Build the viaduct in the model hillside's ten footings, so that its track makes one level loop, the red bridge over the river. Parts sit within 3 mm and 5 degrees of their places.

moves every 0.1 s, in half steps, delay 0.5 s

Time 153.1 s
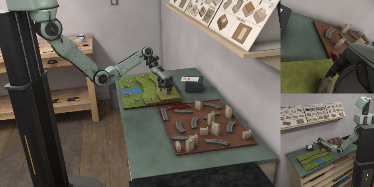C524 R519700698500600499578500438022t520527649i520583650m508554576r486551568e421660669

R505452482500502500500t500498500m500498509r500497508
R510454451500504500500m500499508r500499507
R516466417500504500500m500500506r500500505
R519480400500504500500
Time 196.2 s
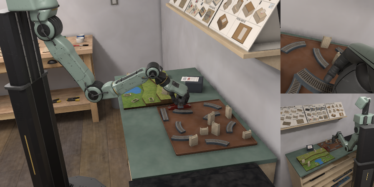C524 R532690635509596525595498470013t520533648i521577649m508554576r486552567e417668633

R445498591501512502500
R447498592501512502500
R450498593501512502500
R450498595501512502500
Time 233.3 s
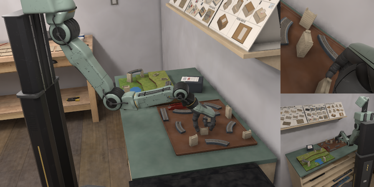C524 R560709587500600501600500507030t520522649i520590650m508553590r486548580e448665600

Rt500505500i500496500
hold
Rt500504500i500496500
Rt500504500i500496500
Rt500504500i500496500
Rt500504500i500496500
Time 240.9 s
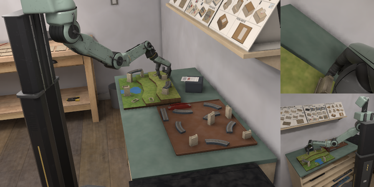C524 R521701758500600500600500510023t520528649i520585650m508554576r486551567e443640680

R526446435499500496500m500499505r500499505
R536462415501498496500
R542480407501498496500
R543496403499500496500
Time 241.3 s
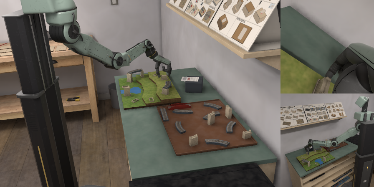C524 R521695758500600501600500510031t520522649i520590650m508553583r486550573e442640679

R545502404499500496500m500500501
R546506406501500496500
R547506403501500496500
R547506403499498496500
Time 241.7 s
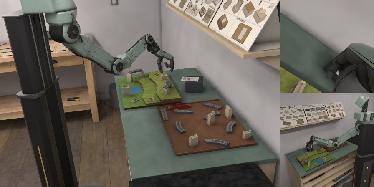C524 R528685743503600501599497511030t520522649i520590650m508552589r486549579e443650668

R548506405500498494500
R549506409500500494500
R551506409500500494500
R553504408
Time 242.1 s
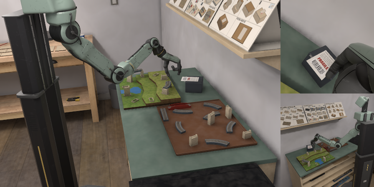C524 R538686722507600502599493511030t520522649i520590650m508552590r486549579e445657656

R551506409501500496500
R554504410500500494500
R554504412500500494500
R556504411500500494500
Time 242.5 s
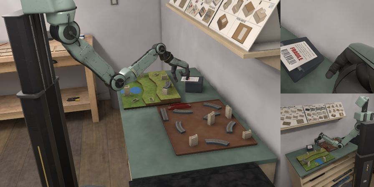C524 R549687701511599502599489512030t520522649i520590650m508552590r486549579e446661645

R559506413500500494500
R559506413502500493500
R559504414502500493500
R559504414500498494500
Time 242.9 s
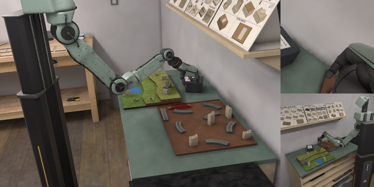C524 R561688681514599502598486512030t520522649i520590650m508552590r486549579e450662636

R562504416500498494500
R562506416500500494500
R562506418500500494500
R558504425502500493500
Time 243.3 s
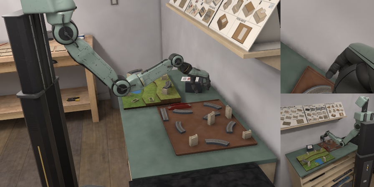C524 R575689661518598504597481513030t520522649i520590650m508552590r486549579e456660628

R552504433
R544506446501500496500
R532506463
R516506483
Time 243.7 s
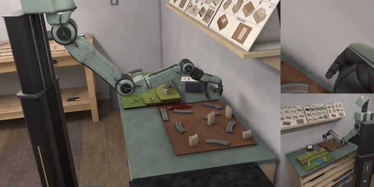C524 R589690642522598504597478514030t520522649i520590650m508552590r486549579e465654620

R505502494
hold
hold
hold
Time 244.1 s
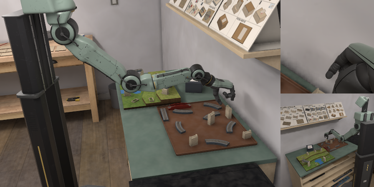C524 R600692628525597505596475514030t520522649i520590650m508552590r486549579e472646614

hold
Rt500504500i500497500
Rt500506500i500494500
Ri500491500
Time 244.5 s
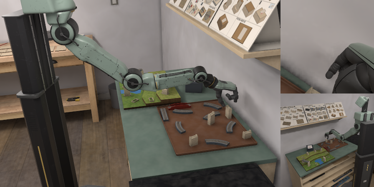C524 R601692627525597505596474514030t520522649i520590650m508552590r486549579e473646614

Rt500505500i500496500
Rt500504500i500496500
Rt500504500
Rt500503499i500496499m500500499
Rt500501500i500499500m499500500
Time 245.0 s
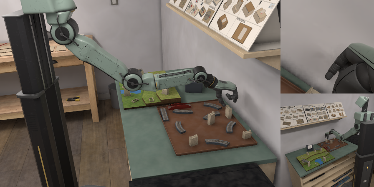C524 R601692627525597505596474514022t520527649i520585650m508552590r486549579e473646614

R501508502t500502500i500498500
R501522504t500507499i501495499m500500498r500500498
R501532502t500501500i500500501m500501500r500499500
R500534500i500501500
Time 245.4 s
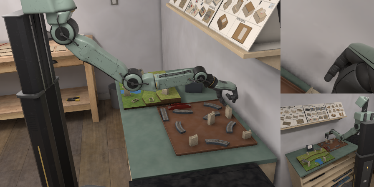C524 R601692627525597505596474514016t520531649i520581650m508552590r486549579e473646614

R500530500499502498500r500500501
R500524500m500500501
R498518501500500500500
hold
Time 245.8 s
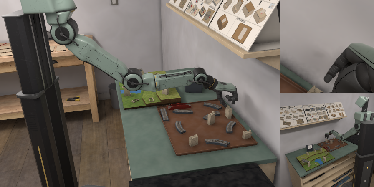C524 R601697627525597505596474514010t520536648i521578649m508552588r486549578e473646614

hold
hold
hold
Rt500504500i500499501
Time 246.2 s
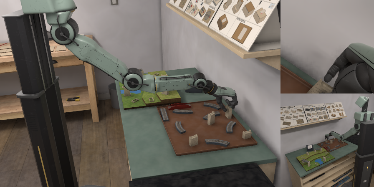C524 R601702627526597505596474513014t520533649i521580650m508553590r486548579e473645614

Rt500505500i500497501
Rt500505500i500496500
Rt499504500i500494500
Rt499504500i500494500
Rt500504500i501495500
Rt501503499i501497499
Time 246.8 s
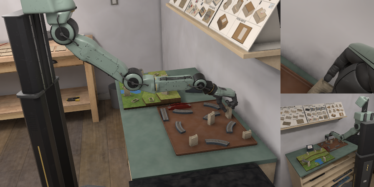C524 R601702627526597505596474513011t520536649i521579650m508553590r486549579e473645614

Rt501508497i501493497m500500497r500500498
Rt501512496i501488496m500499496r500500496
Rt501513496
Ri502489497m500500496r500500497
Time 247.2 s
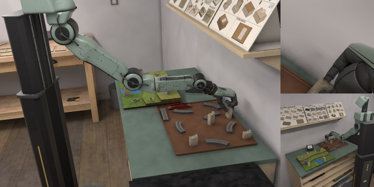C524 R601702627526597505596474513005t519539649i521574651m508553590r486549579e473645614

R496486501m500500496r500500497
R490464503500498500500m500500496r500500497
R476454512500494500500m500500496r500501497
R454460521500488500500m500500496r500501497
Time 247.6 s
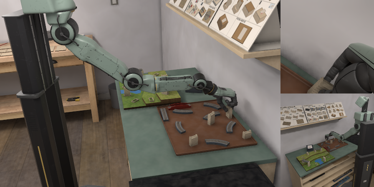C524 R601702627526597505596474513003t519540648i521572650m508552586r486549576e473645614

R437472528500484500500
R425480536501482502500m500500497r500501497
R415486543501478502500
R410492547499476503500t502512497m500501498r500501498
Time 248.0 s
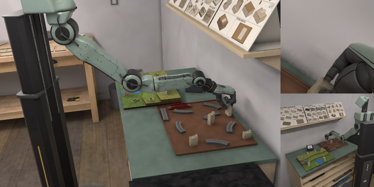C524 R599696628526596505595474515003t519540648i522572650m508552581r486549572e470649614

R409496550499476503500
R409496551501474502500
R412498553501474502500
R412498555501476504500
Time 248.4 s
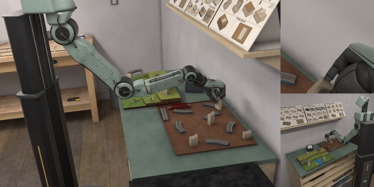C524 R582691636525596508592473528003t519540648i522572650m508553577r486550569e457660615

R413496557501476504500
R415496556501474502500
R415496558501474502500
R416496560501476502500
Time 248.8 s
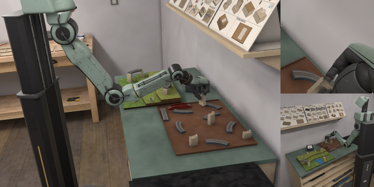C524 R562689648524596512585474545004t520540649i522572650m508553577r486551568e444668616

R417496562499476503500
R417498564499474503500
R420496567501474504500
R420496567501476504500
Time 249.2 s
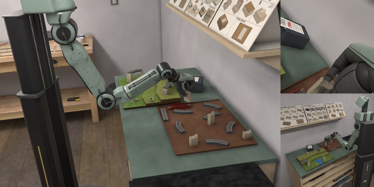C524 R543688660521597516576474560004t520540649i522572650m508553577r486551568e432673618

R420496567501476502500
R423496570501474502500
R424496572501474502500
R424496572501476502500
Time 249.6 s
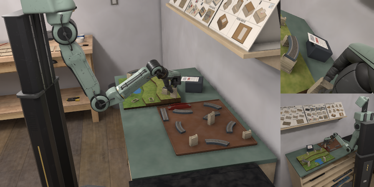C524 R524687674517597518564475573004t520540649i522572650m508553577r486551568e424676620

R426496571501476502500
R427496573501476502500
R427496575500478500500
R429496575500478500500
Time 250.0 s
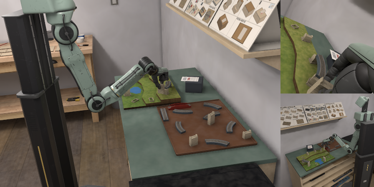C524 R507686690513597520549476584004t520540649i522572650m508553577r486551568e418677621

R429496575501478502500
R432496576501478502500
R432496576501476502500
R432496578503476501500
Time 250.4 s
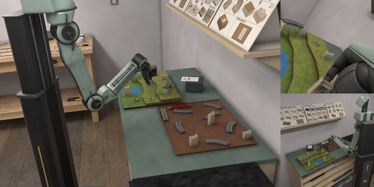C524 R490685706509597522534477591004t520540649i522572650m508553577r486551568e415678624

R432498578503478501500
R432506578500480500500
R436514577500480500500
R444526568503482501500
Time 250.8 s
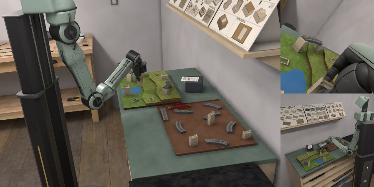C524 R474684723505597522518477596004t520540649i522572650m508553577r486551568e415677630

R455538556503486501500
R472546536503490501500
R486544517t502512496m500501499r500501499
R495530506
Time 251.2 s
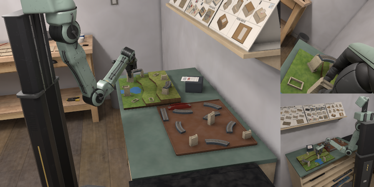C524 R459686740502598522502478598004t520540649i522572650m508553577r486551568e415675637

R500510500500500500500
hold
hold
R499510503499498498500
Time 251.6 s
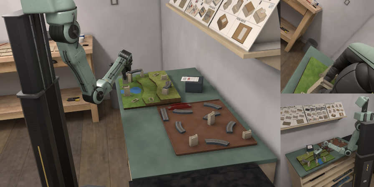C524 R452695749499597523495477597004t520540649i522572650m508554576r486551568e414675639

R499520503499498496500
R500518500
R500514500
hold
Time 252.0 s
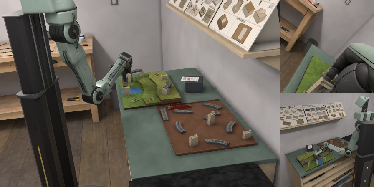C524 R452696749499597523495477597004t520540648i522572650m508554576r486552567e414675639

R500502500
hold
hold
R500502500498500501500t501506498i500495498
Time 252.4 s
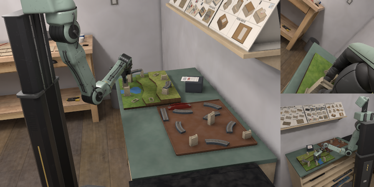C524 R452700749501598522493478597004t520540648i522572650m508554576r486552567e413675638

R500504500t500499500i500499500
Ri500501500
hold
R500500500t500499500i500501500
R500496500i500501500
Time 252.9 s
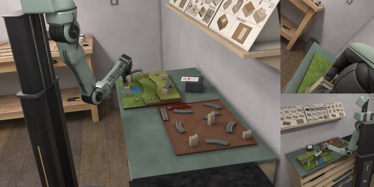C524 R452700749501598522493478597004t520540648i522572650m508554576r486552567e413675638

R500494500t500495500i499505500m500500501r500500501
R500486500t500491500i499508500m500501504r500498505
R505468496t500489500i499511500m500498508r500499506
R513454489499502498500t500488501i499511500m500498510r500499506
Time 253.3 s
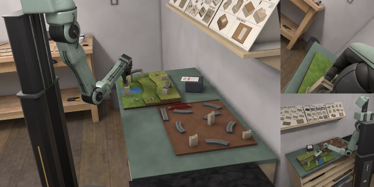C524 R452701749500598521493479598006t520539648i521574650m508554576r486552567e413675638

R535456470497508499500m500499505r500499506
R555464449496512501500m500500503r500499506
R568476437496514501500t500499500m500500504r500499505
R573486433496514501500
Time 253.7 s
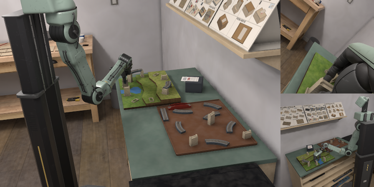C524 R452698749500598521493479597016t520532648i521581650m508555578r486550570e414675639

R575494431496514501500r500499501
R575498431496514501500
R575498431494516500500
R574498429494516500500
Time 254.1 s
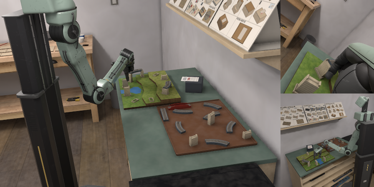C524 R461689741502598520500480598030t520522649i520590650m508553586r486549578e417675637

R574498429496514501500
R573498427496514501500
R573498427494516500500
R572498427494516500500
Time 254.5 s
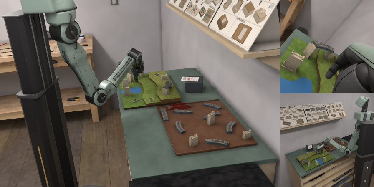C524 R478688725503598518511482598029t520522649i520590650m508553589r486548580e421675633

R572498427496514499500
R570498428496514501500
R569498426496516501500
R571498425496516501500
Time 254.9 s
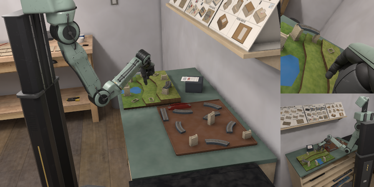C524 R494687709504599514522485596029t520522649i520590650m508553589r486548580e426674630

R568498424494514502500
R568496424494514500500
R567498425496516499500
R567498425496516501500
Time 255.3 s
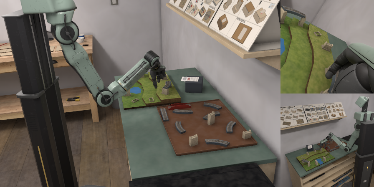C524 R510687692505599511533488593029t520522649i520590650m508553589r486548580e432672626

R566498423496514501500
R565498421496514501500
R565496421496516501500
R563496421496516501500
